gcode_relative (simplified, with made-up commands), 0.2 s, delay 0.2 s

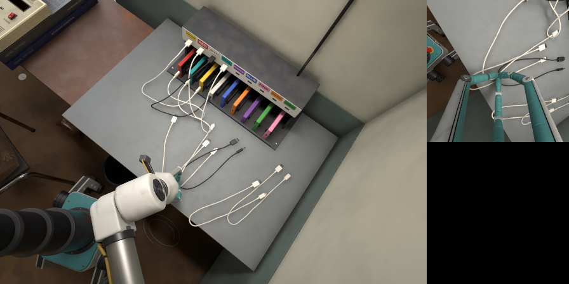R 287 -373 30, 30 -6 -95, 28 -95 15, 0, tips 0 -5 201, 3 3 200, -5 5 201. Base. Camera 180 -464 841, 32 3 -95, 33 -94 8

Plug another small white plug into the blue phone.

G91 G1 X2.6 Y0.8 Z2.6 A-0.5 B-0.9 C-1.6 S0.0
